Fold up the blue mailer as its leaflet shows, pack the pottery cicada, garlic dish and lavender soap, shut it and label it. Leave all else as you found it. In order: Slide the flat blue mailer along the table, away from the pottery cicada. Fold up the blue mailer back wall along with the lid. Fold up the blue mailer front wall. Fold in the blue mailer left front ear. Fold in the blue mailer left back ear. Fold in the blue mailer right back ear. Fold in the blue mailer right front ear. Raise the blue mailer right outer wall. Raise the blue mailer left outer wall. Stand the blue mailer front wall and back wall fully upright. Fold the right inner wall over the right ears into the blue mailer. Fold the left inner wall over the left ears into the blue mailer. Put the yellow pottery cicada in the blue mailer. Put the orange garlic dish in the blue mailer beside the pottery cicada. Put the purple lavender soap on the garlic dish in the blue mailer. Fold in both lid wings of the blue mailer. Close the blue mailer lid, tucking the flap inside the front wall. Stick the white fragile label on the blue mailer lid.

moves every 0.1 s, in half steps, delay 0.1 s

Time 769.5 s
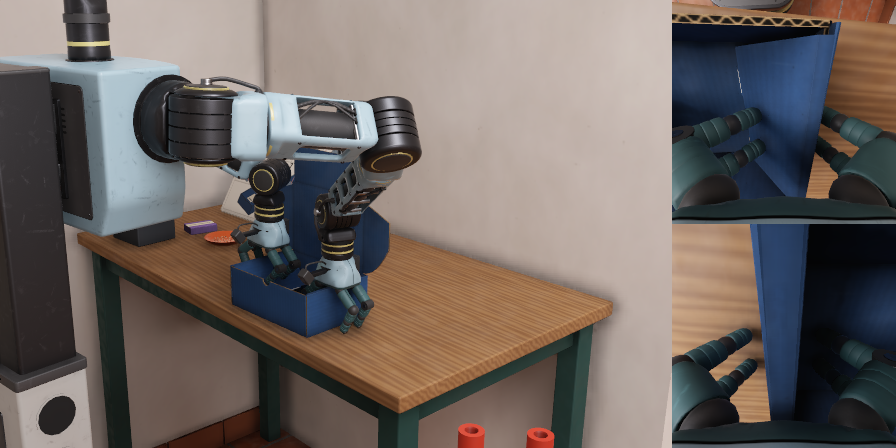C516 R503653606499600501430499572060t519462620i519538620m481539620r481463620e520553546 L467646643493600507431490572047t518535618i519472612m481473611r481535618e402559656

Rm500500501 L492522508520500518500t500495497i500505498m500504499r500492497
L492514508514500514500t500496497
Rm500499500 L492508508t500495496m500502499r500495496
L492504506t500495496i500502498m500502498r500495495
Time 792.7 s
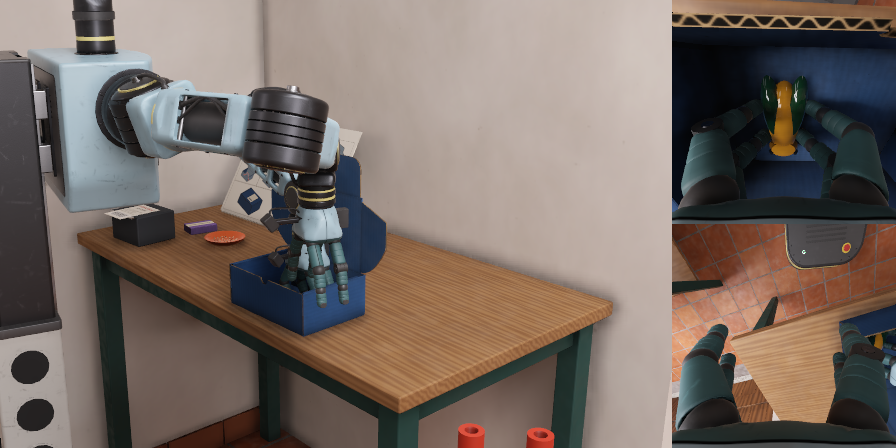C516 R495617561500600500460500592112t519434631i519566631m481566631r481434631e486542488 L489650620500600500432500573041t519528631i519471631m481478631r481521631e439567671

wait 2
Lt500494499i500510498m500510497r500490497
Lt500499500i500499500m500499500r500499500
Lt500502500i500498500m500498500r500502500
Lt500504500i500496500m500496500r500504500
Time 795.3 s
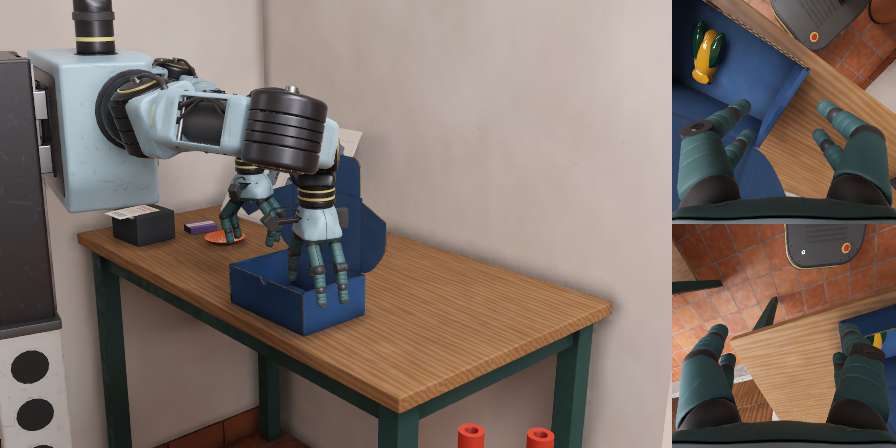C516 R494617561500600500460500592112t519434631i519566631m481566631r481434631e486542487 L458622647502600500404502526068t519542631i519458631m481458631r481542631e411551701

L396500608500434502500
L426500614500434504500
L468502622500436504500
L512502630502436502500
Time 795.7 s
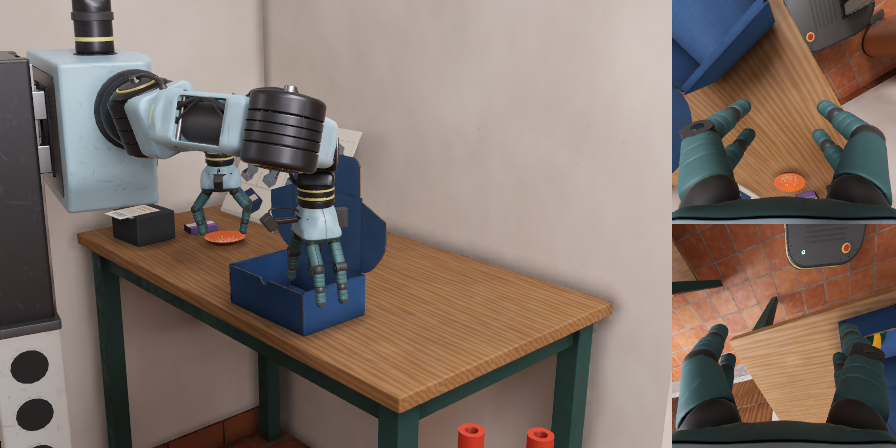C516 R494617561500600500460500592112t519434631i519566631m481566631r481434631e486542487 L442622665501600499401501488068t519542631i519458631m481458631r481542631e383550708

L540502636502436502500
L550502640502436500500e506492500
L534502642502436500500e502492500
L508506644502436500500e486490500
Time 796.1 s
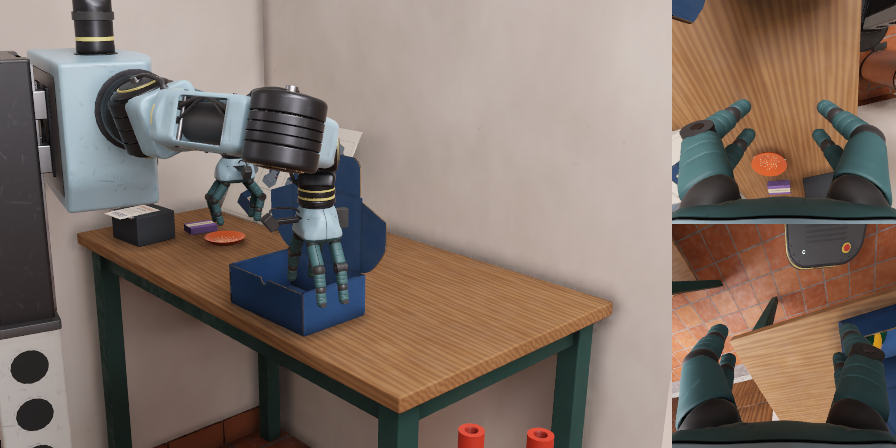C516 R495617561500600500460500592112t519434631i519566631m481566631r481434631e486542488 L448622688500600499412500453068t519542631i519458631m481458631r481542631e376549708

L478508646502436500500
L454510648502436498500
L440514648502436500500
L434516646502436500500
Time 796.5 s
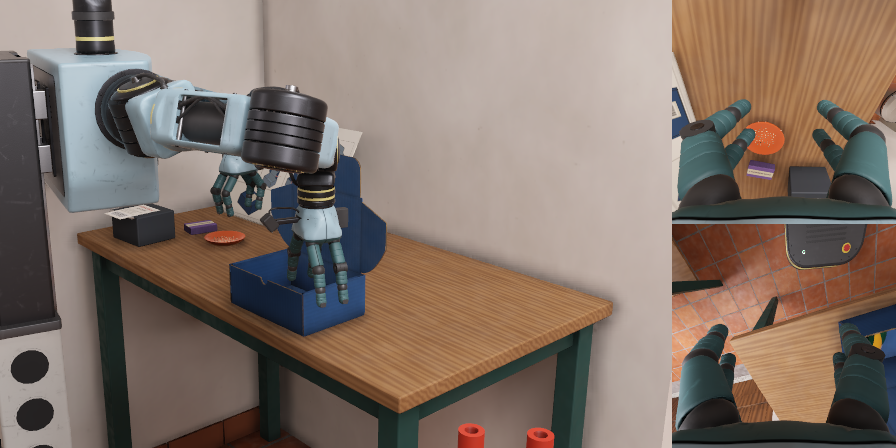C516 R494617561500600500460500592112t519434631i519566631m481566631r481434631e486542488 L445624713500600499435500424068t519542631i519458631m481458631r481542631e372548707

L438524636502440500500
L446538616502448500500
L458564584502462500500
L474592550504478500500
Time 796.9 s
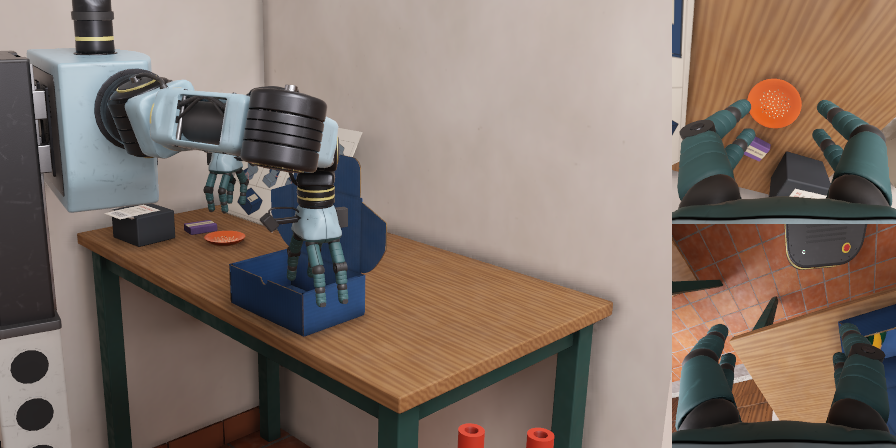C516 R494617561500600500460500592112t519434631i519566631m481566631r481434631e486542488 L435629735500600499464499407068t519542631i519458631m481458631r481542631e368549707

L488590522504490500500
L494560506
hold
hold
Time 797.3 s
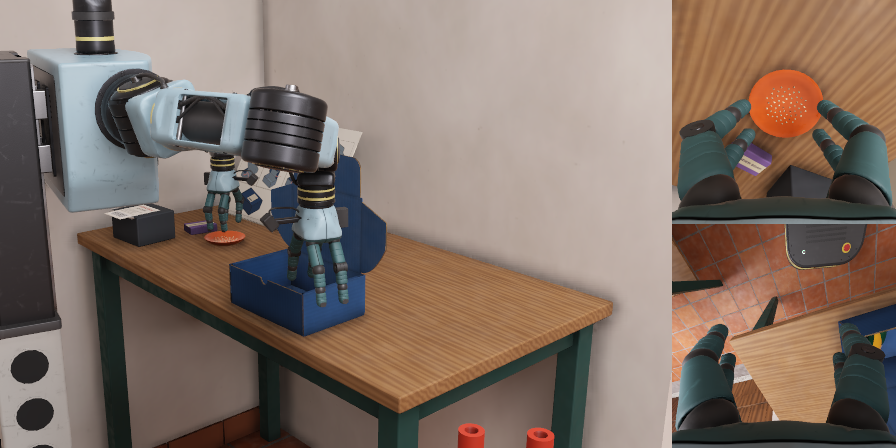C516 R494617561500600500460500592112t519434631i519566631m481566631r481434631e486542488 L433642739500600500470500405068t519542631i519458631m481458631r481542631e372552707

L498500498
hold
Lt500506500i500494500m500494500r500506500
Lt500518500i500482500m500482500r500518500
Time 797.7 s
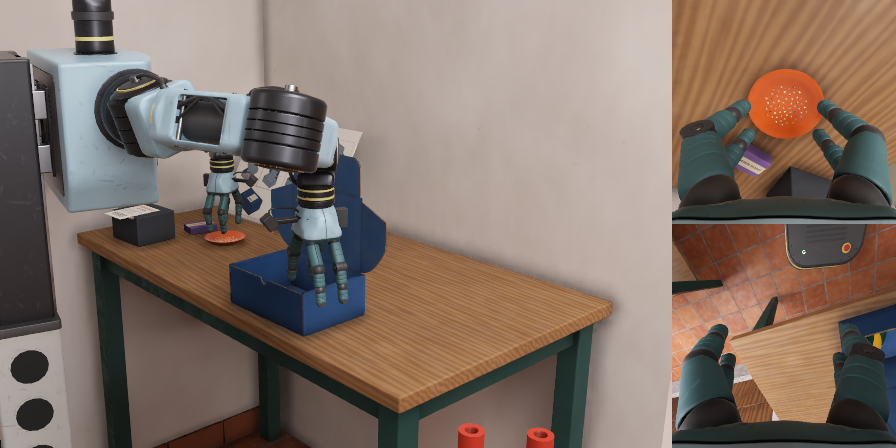C516 R494617561500600500460500592112t519434631i519566631m481566631r481434631e486542488 L433642739500600500470500405069t519542631i519458631m481458631r481542631e372552707

Lt500520500i500478500m500478500r500523499
Lt500514500i500482499m500482499r500518499
Lt500509499i500490499m500490499
Lt500504500
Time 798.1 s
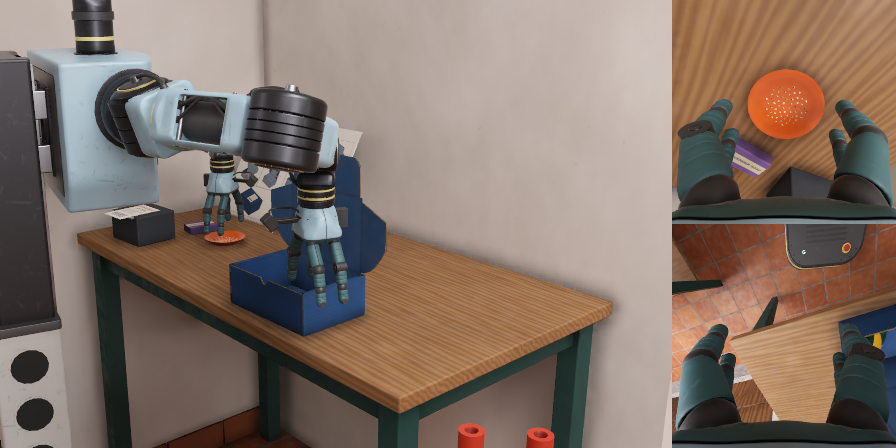C516 R494617561500600500460500592112t519434631i519566631m481566631r481434631e486542488 L433642739500600500470500405110t519563631i519436631m481437631r481564631e372552707

hold
hold
L498502498
L498520498
L496540496
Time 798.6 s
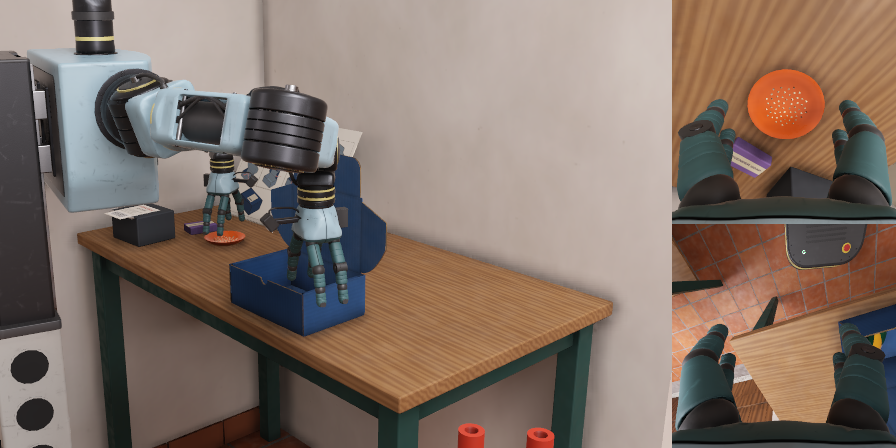C516 R494617561500600500460500592112t519434631i519566631m481566631r481434631e486542488 L433643739500600500470500405112t519566631i519434631m481434631r481566631e372552707

L496546498
L498540498500500500500e520512500
L498524498e518506502
L498512498
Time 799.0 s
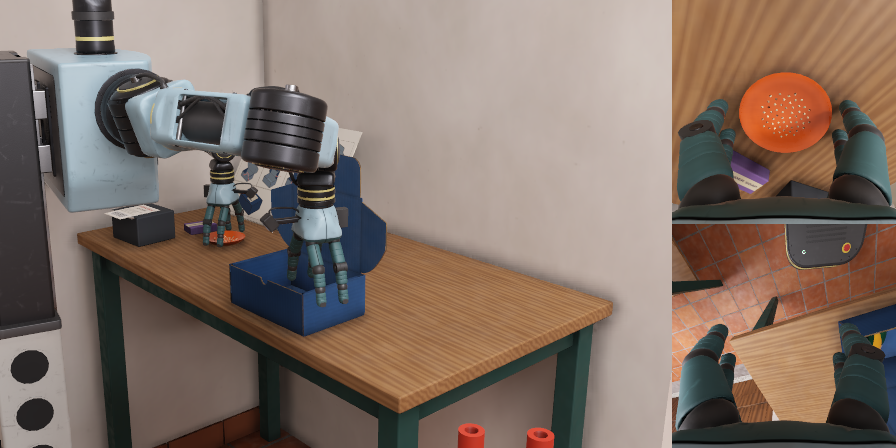C516 R494617561500600500460500592112t519434631i519566631m481566631r481434631e486542488 L432650739500600500470500405112t519566631i519434631m481434631r481566631e375555707

hold
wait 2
Lt500495500i500506500m500506500r500494500
hold
Lt500495500i500506500m500505500r500495500
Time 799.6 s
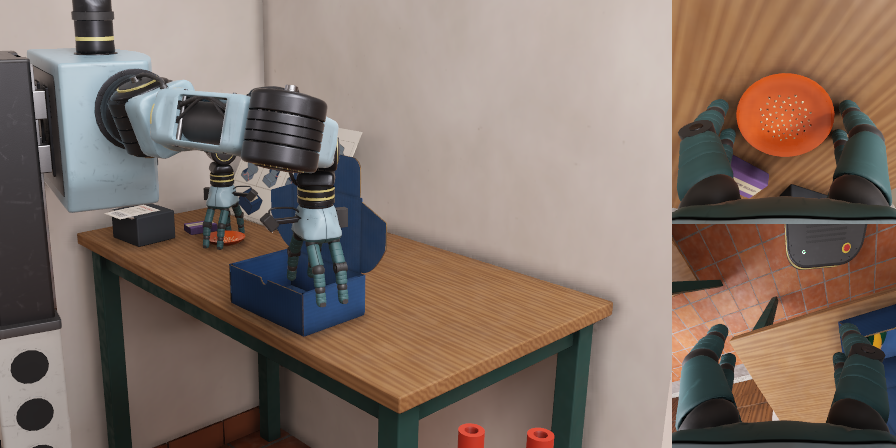C516 R494617561500600500460500592112t519434631i519566631m481566631r481434631e486542488 L432651739500600500470500405112t519565631i519435631m481435631r481565631e376555707

Lt500496500i500505500m500505500r500495500
Lt500495500i500506500m500505500r500495500
Lt500496500i500505500m500505500r500495500
Lt500496500i500505500m500505500r500495500
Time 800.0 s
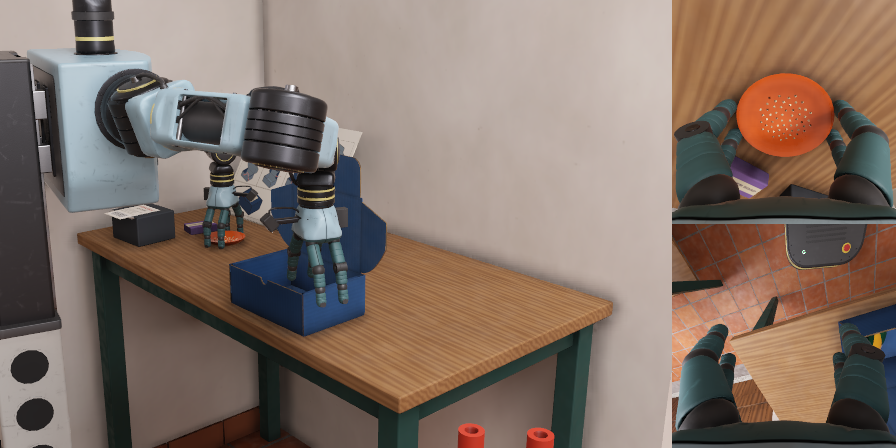C516 R494617561500600500460500592112t519434631i519566631m481566631r481434631e486542488 L432651739500600500470500405097t519557631i519444631m481443631r481557631e376555707

Lt500496500i500505500m500505500r500495500
Lt500496500i500505500m500505500r500495500
Lt500501500i500500501m500505500r500501500
Lt500499500i500503500m500502500r500498500
Lt500494501i500512501m500509501r500489501
Lt500487501i500520501m500516501r500480501
Lt500484501i500524501m500522501r500475501
